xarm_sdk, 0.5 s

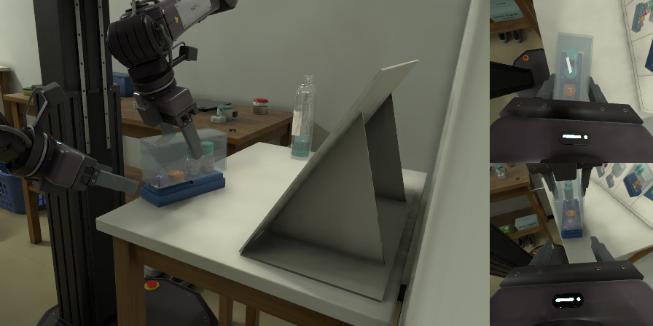R 225 -196 60, 20 86 -47, 97 -23 0, 74. L 260 -61 90, 12 44 -89, 97 -25 0, 57. Base. Camera 691 -599 289, -47 83 -31, 86 51 5
right.set_servo_cartesian([224.6, -196.0, 60.1, -179.6, -61.8, 76.1])
right.set_gripper_position(575)
left.set_servo_cartesian([259.8, -61.1, 90.1, 179.9, -27.2, 75.4])
left.set_gripper_position(443)
base.move(0.0, 0.0, 0.0)

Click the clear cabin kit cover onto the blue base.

right.set_servo_cartesian([224.6, -196.1, 60.1, -179.6, -61.8, 76.1])
left.set_servo_cartesian([258.8, -62.2, 85.3, 180.2, -26.8, 75.8])
left.set_gripper_position(369)
base.move(-0.1, 0.0, 0.0)
